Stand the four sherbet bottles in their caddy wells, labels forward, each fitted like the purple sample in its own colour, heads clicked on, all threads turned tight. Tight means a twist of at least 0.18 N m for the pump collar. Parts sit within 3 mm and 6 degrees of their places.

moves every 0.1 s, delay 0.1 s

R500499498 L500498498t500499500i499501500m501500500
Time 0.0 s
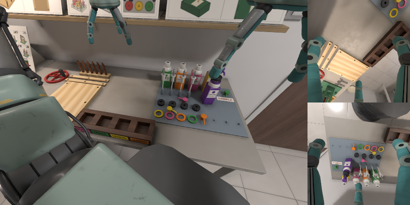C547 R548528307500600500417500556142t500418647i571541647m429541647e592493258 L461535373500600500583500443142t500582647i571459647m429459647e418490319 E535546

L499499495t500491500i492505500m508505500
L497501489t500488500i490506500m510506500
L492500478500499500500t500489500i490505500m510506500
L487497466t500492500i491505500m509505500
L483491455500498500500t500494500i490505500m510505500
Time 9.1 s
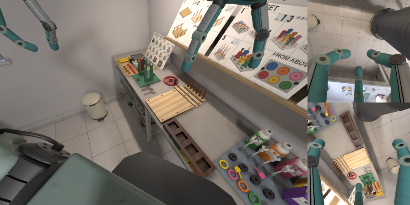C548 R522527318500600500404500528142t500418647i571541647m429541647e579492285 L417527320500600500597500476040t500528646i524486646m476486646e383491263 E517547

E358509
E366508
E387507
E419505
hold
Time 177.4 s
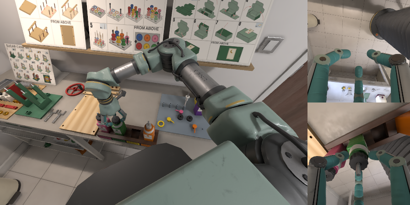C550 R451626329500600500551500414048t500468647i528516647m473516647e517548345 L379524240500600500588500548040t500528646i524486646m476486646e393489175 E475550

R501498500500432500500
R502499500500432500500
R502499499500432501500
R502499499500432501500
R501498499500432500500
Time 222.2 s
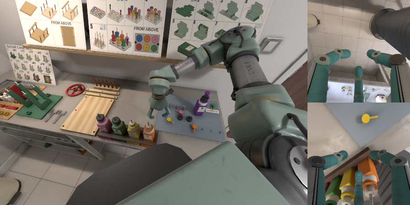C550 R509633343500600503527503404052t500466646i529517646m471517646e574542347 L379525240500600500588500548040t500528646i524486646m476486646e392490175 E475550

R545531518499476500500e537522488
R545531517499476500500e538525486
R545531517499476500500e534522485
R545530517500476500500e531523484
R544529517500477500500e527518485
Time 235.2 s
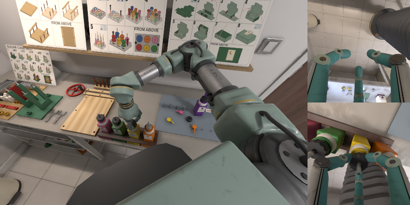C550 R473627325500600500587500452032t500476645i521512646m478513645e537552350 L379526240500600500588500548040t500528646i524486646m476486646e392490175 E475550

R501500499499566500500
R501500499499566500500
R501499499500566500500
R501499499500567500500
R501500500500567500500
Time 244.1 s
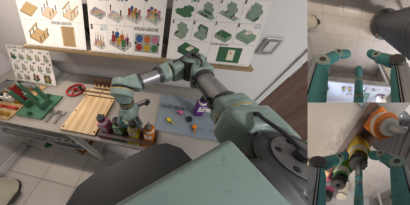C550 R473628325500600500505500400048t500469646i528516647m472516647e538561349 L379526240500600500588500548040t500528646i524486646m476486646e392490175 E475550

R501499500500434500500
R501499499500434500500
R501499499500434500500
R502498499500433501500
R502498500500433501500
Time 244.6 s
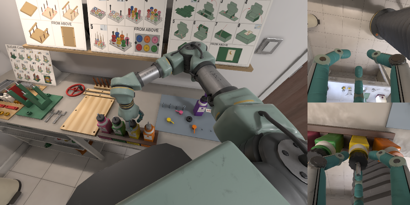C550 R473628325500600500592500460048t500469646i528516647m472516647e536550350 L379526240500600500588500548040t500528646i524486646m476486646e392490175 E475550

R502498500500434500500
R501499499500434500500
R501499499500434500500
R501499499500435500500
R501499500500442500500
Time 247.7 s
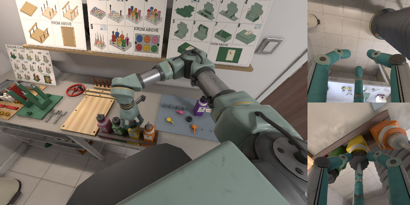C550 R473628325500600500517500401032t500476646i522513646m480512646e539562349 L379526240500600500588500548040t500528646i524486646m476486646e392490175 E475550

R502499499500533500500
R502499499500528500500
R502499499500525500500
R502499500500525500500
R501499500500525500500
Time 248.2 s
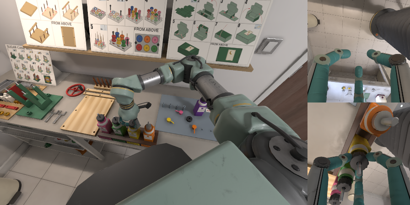C550 R473628325500600500472500404032t500476645i522513646m480512646e539565349 L379526240500600500588500548040t500528646i524486646m476486646e392490175 E475550

R501499499500526500500
R501499499500526500500
R502499499500525500500
R502499499500524500500
R502499499500520500500i466484479m527480480
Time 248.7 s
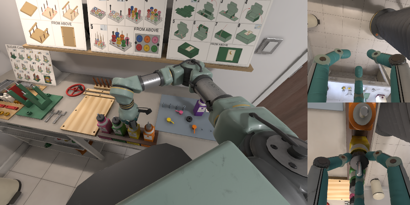C550 R473628325500600500438500422032t500476645i524511646m482513646e539569348 L379526240500600500588500548040t500528646i524486646m476486646e392490175 E475550

R502499499500515500500
R502499499500497500500i464487479m524478481
hold
Ri463488479m524477482
hold
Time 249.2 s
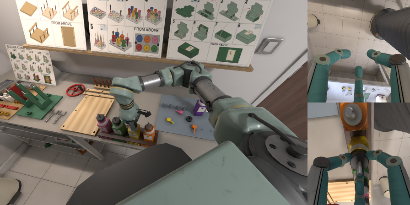C550 R473628325500600500429500429032t500476645i525511646m483513645e539570348 L379526240500600500588500548040t500528646i524486646m476486646e392490175 E475550

hold
Rt500518492i474488487m520485488
Rt500505498i492497497m506495497
Rt500499500i501500500m499500500
Rt500498500i501501500m498501500
Rt500497500i502502500m497501500
Rt500497500i503502500m497501500
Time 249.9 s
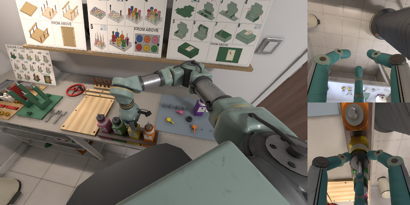C550 R473628325500600500430500428038t500473646i526512647m480515646e539570348 L379526240500600500588500548040t500528646i524486646m476486646e392490175 E475550

Rt500497500i502502500
Rt500499500i501501500m498501500
R501497500
R501491500t500501500m500500499
R501482500t500498500i502501500m496502499
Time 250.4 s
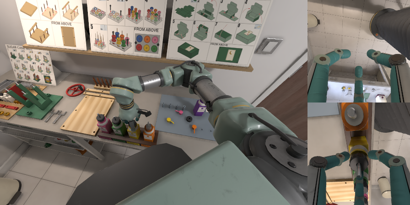C550 R473628325500600500430500429044t500470646i528514647m476516646e539570348 L379526240500600500588500548040t500528646i524486646m476486646e392490175 E475550

R502472500500499500500t500497501i501502500m494501500
R504468502500496500500t500496501i501502500
R512473511500488500500i500502500m497500501
R522483520500478500500
R536497529500466500500
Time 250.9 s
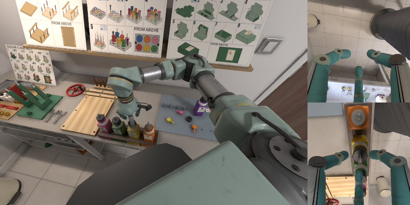C550 R475617327500600500436500423051t500467647i529516647m471517646e543561350 L379526240500600500588500548040t500528646i524486646m476486646e392490175 E475550

R547508531499456500500
R556519527499451500500
R559524520500449500500
R560528515500449500500
R559530513500450500500
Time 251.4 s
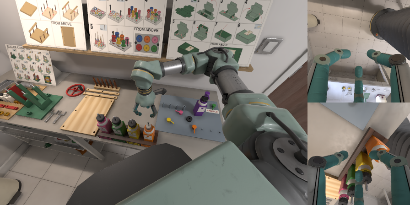C550 R496623339500600500499500400052t500467647i529517647m470518647e568557348 L379526240500600500588500548040t500528646i524486646m476486646e392490175 E475550

R559531513500450500500
R559531513500450501500
R559531513500450500500
R559531513501450500500
R559531513501450500500
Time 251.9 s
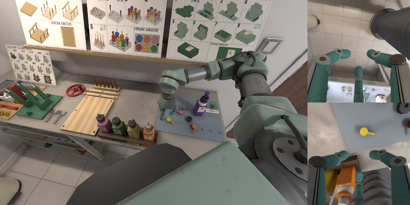C550 R522638345500600499569499427052t500467647i529517647m470518647e591558339 L379526240500600500588500548040t500528646i524486646m476486646e392490175 E475550

R559531513501450500500
R559531513500450500500
R558531513500450500500
R556529512500452500500
R551527511501456500500e518499485
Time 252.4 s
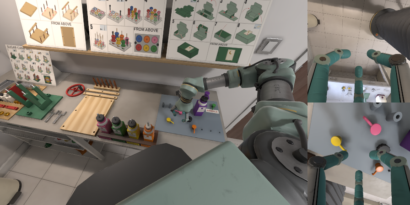C550 R547652352500600500600500495052t500467647i529517647m470518647e606559329 L379526241500600500588500548040t500528646i524486646m476486646e391490175 E475550

R539520508501466500500
R526513506501477500500
R513505502500488500500
hold
hold
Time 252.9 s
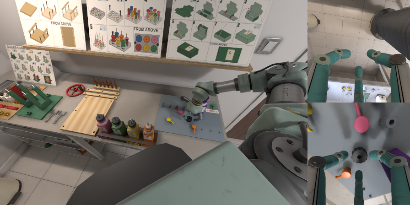C550 R561659355500600500594500534052t500467647i529517647m470518647e609558326 L379526241500600500588500548040t500528646i524486646m476486646e391490175 E475550

hold
R500499499
hold
hold
R499499499
R498499499
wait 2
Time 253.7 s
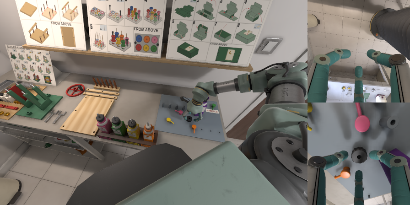C550 R561660355500600500594500535052t500467647i529517647m470518647e609558326 L379526241500600500588500548040t500528646i524486646m476486646e391490175 E475550

R500499499
hold
R501500499
R500502500500499500500
R500505501
R500509501
R500512500
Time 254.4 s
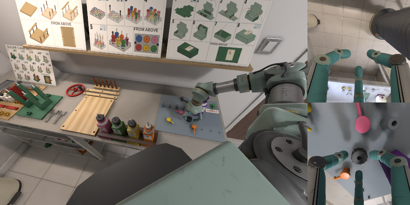C550 R560661355500600500593500536052t500467647i529517647m470518647e608559327 L379526241500600500588500548040t500528646i524486646m476486646e391490175 E475550

R500512499
R500509499t500505500i495497500m504497500
hold
R500501499t500505500m504497500
Rt500505500i495497500m504497500
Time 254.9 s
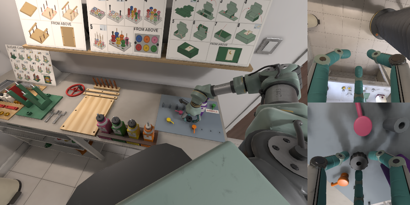C550 R560665356500600500593500536043t500471647i525515647m474515647e607561328 L379526241500600500588500548040t500528646i524486646m476486646e391490175 E475550

Rt500505500i495497500m504498500
Rt500505500m505498500
Rt500505498i493496497m507496497
R501499499t500514494i482490491m518490491
Rt500522489i472484483m527484484
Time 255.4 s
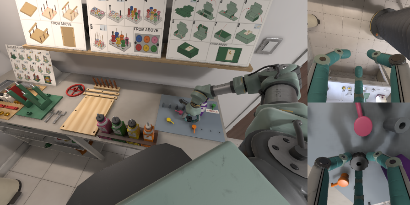C550 R560666356500600500593500536036t500475647i522513647m477513647e607561328 L379526241500600500588500548040t500528646i524486646m476486646e391490175 E475550

Rt500523488i471484482m529484483
R500497499
R500491499
R498483498500498500500t500521490
R491474495500492500500i473482483m529484483
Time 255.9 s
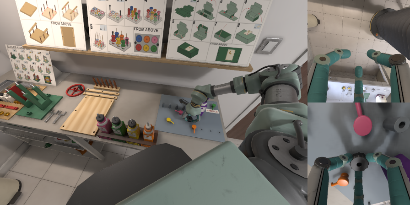C550 R560664356500600500593500536033t500477646i521513646m477513646e608560327 L379526241500600500588500548040t500528646i524486646m476486646e391490175 E475550

R482467490500483500500
R469463484500472500500
R459462479500463500500
R453461476500458500500
R452460475500456500500e474480522
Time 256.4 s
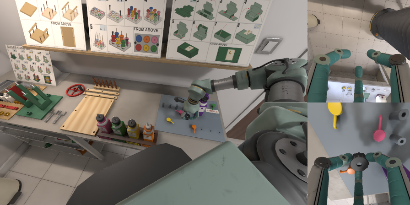C550 R551652351500600500579500562033t500477646i521513646m477513646e607556329 L379526241500600500588500548040t500528646i524486646m476486646e391490175 E475550

R452460475500456500500e468478523
R452460475500456500500e464475524
R452461475500456500500e460473524
R452461475500457500500
R452461475500457500500
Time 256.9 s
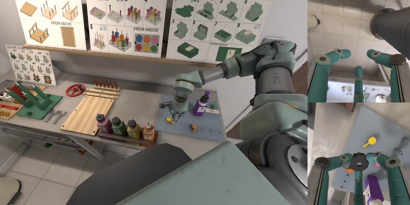C550 R530634340500600500522500598033t500477646i521513646m477513646e593546338 L379526241500600500588500548040t500528646i524486646m476486646e392490175 E475550

R452461475500457500500
R452462475500456500500
R452463474500456500500
R453469474499458500500i473483482m529485483
R456475475499462500500
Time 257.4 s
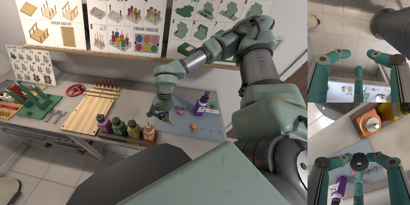C550 R506616328500600501450499587033t500477646i521513646m477513646e566529346 L379526240500600500588500548040t500528646i524486646m476486646e392490175 E475550

R466484480499470500500
R477491486500480501500
R489497492500490501500
hold
hold
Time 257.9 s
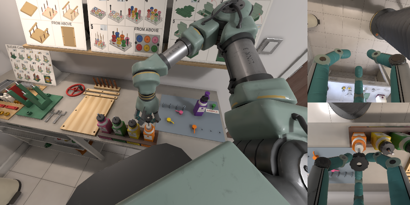C550 R494611321500600500423500564033t500477646i521513646m477513646e554525347 L379526240500600500588500548040t500528646i524486646m476486646e392490175 E475550

hold
hold
hold
hold
R502499500
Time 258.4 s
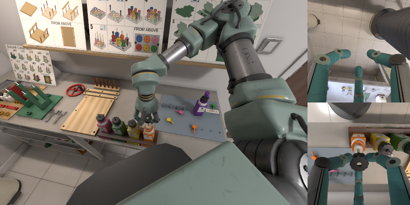C550 R494611321500600500423500564033t500477646i521513646m477513646e553525347 L379526240500600500588500548040t500528646i524486646m476486646e392490175 E475550

hold
hold
hold
hold
R502501499i473482483m530486483
R502503499
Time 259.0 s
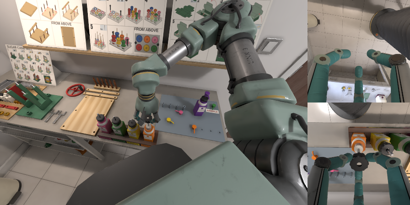C550 R494611321500600500423500564033t500477646i521513646m477513646e554526347 L379526240500600500588500548040t500528646i524486646m476486646e392490175 E475550

R502505499
R501506499
R501506499
R501506499i472484483m529484483
R502505499
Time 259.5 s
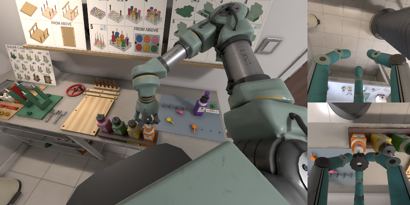C550 R494614321500600500423500564033t500477646i521512646m478514646e553527347 L379526240500600500588500548040t500528646i524486646m476486646e392490175 E475550

R502505499
R502505499
R502506499
R501506499m529483482
R501505499
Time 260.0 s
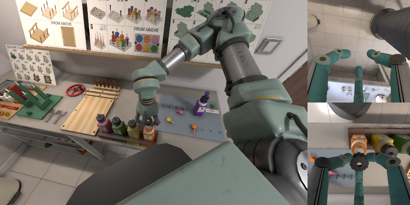C550 R494617321500600500423500564033t500477646i521512646m478514646e553529348 L379526240500600500588500548040t500528646i524486646m476486646e392490175 E475550

R501505499
R501505499
R501505499
R502505499
R502506499
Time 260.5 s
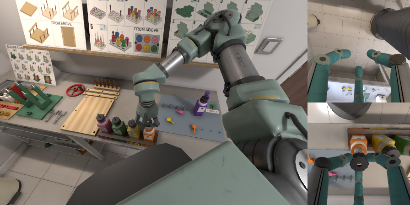C550 R494619321500600500423500564033t500477646i521513646m477513646e552531348 L379526240500600500588500548040t500528646i524486646m476486646e392490175 E475550

R502506499
R501506500
R501505500
R501505499
R502505499
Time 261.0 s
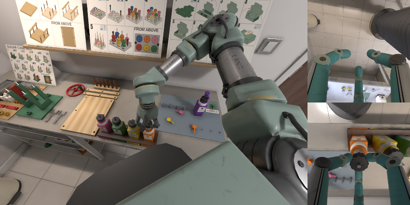C550 R494623321500600500423500564033t500477646i521513646m477513646e551534349 L379526240500600500588500548040t500528646i524486646m476486646e392490175 E475550

R502505499
R501505500
R501505500
R501506499
R502506499
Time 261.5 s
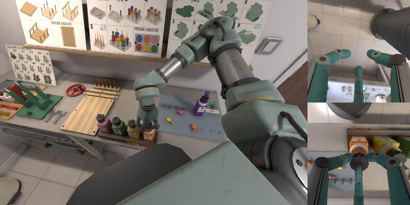C550 R494625321500600500423500564033t500477646i521513646m477513646e551535349 L379526240500600500588500548040t500528646i524486646m476486646e392490175 E475550

R501505499
R501503500
R502499499
hold
hold
R501499500
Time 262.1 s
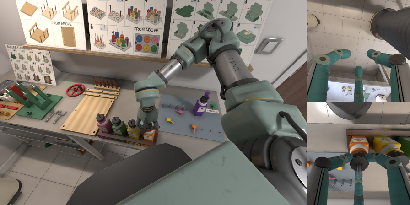C550 R494627321500600500423500564033t500477646i521513646m478513646e550537349 L379526240500600500588500548040t500528646i524486646m476486646e392490175 E475550

hold
hold
R501499499500513500500
R501499500500528500500t500523489i470481480m532484480
R501499500500546500500t500523488i470481479m532483479
R502499500500557500500
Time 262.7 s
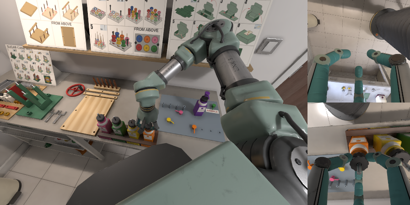C550 R494627321500600500432500574033t500477646i521512646m478513646e551538350 L379526240500600500588500548040t500528646i524486646m476486646e392490175 E475550

R502499499500564500500i469482479
R502500499500566500500
R502500499500566500500
R502499500500566500500
R502499500500566500500
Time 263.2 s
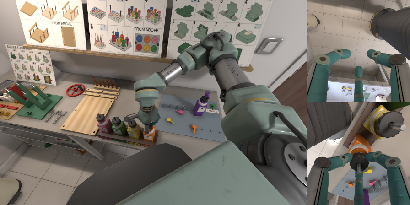C550 R494627321500600500519500598033t500477646i521512646m478513646e554546350 L379526240500600500588500548040t500528646i524486646m476486646e392490175 E475550

R501500499500567500500
R501500499501567500500
R502500499500566500500
R502500499500566500500
R502500499500566500500
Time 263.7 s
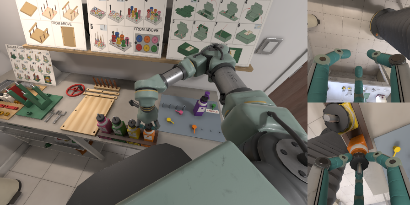C550 R494627321500600500597500526033t500477646i521512646m478513646e558558350 L379526240500600500588500548040t500528646i524486646m476486646e392490175 E475550

R501500499500566500500
R502500499500566500500
R502500499500567500500
R502500499500567500500i468483479m531482480
R501500499500566500500
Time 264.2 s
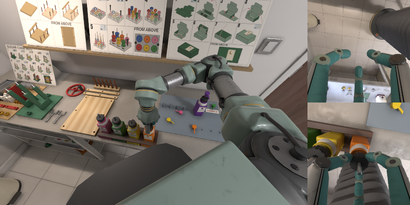C550 R494627321500600500573500432033t500477646i521512646m478513646e559568348 L379526240500600500588500548040t500528646i524486646m476486646e392490175 E475550

R501500499500566500500
R501500499500566500500
R501500499500566500500
R501500499500566500500
R501500499500566501500e500512496
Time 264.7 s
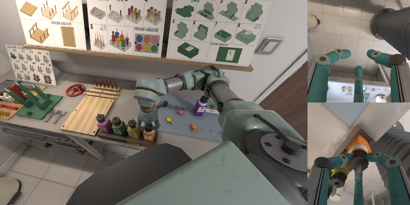C550 R494627321500600500481500402033t500477646i521513646m478513646e559578346 L379526240500600500588500548040t500528646i524486646m476486646e392490175 E475550

R501500499500567501500e500506498
R501499499500565501500e500502499
R501499499500557500500
R501499499499547500500t500518492i476485486m525486487
R501499500500532500500t500506498i491495497m509495497
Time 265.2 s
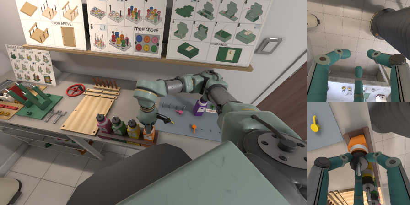C550 R494627321500600500412500452033t500477646i521513646m478513646e559580345 L379526240500600500588500548040t500528646i524486646m476486646e392490175 E475550

R501499500500519500500t500499500i500501500m499500500
Rt500498500i501501500m499501500
R501500499500500500500t500498500i502502500m498501500
R501500500500486501500t500497500i503502500m497502500
R501499500500471501500t500495500i504503500m496502500
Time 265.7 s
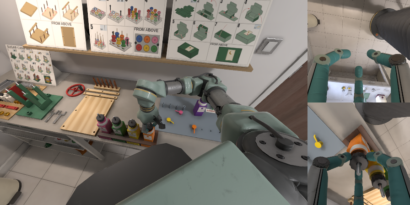C550 R494627321500600500402500481039t500473646i523513646m475514646e558582344 L379526241500600500588500548040t500528646i524486646m476486646e392490175 E475550

R501499500500454500500t500495500m498502500
R501499499500443500500t500497500m499501500
R501499499500437500500
R501498499500435500500
R501498499500434500500
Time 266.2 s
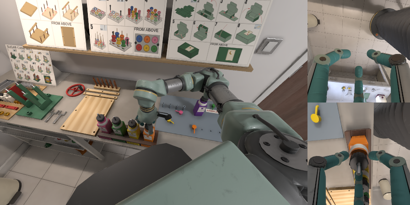C550 R494627321500600500443500418048t500468646i527516646m472516646e559574347 L379526240500600500588500548040t500528646i524486646m476486646e392490175 E475550

R501499499500434500500
R502499500500434500500
R502499500500434500500
R502498500500433500500
R501499499500433500500
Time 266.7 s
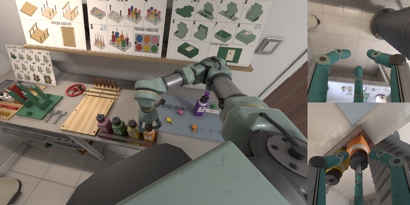C550 R494627321500600500540500408048t500468646i527516647m472516646e558563349 L379526240500600500588500548040t500528646i524486646m476486646e392490175 E475550

R501499499500434500500
R501499499500434500500
R501498499499434500500
R501498500499434500500
R501499500500434500500
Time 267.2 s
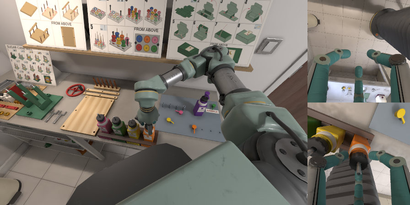C550 R494627321500600500597500476048t500468646i527516647m472516646e556555350 L379526240500600500588500548040t500528646i524486646m476486646e392490175 E475550

R502499500500434501500
R502499499500433501500
R501499499500435500500
R501499499500443500500
R501499500500453500500t500504500i497498500m503498500
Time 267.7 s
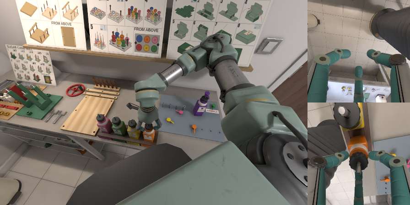C550 R494627321500600500572500570048t500468646i527516647m472516646e554546350 L379526240500600500588500548040t500528646i524486646m476486646e392490175 E475550

R501499500500468500500i496497500m504498500
R501499500500481500500t500504500
R502499499500491500500t500504500i496497500m504498500
Rt500504500i496498500m504498500
Rt500499500i499500500m504498500
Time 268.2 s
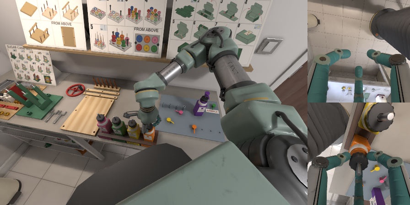C550 R494627321500600500531500595039t500473646i524514647m476514646e552542350 L379526240500600500588500548040t500528646i524486646m476486646e392490175 E475550

Rt500505498i493496497m506496498
Rt500515494i481489490m518489491
Rt500525488i470483481m528484482
R501499499500502500500t500526487i468482479m530482479
R501498499500505500500
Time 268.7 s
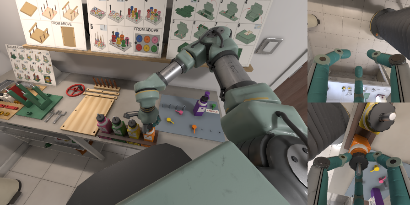C550 R494628321500600500531500595033t500476646i521513646m479512646e552542350 L379526240500600500588500548040t500528646i524486646m476486646e392490175 E475550

R501498499500515500500t500519491i475485486m524486486
R501498500500529500500t500517493i478486488m521488489
R501498500500545500500
R501498500500557500500e505516500
R502499499500563500500
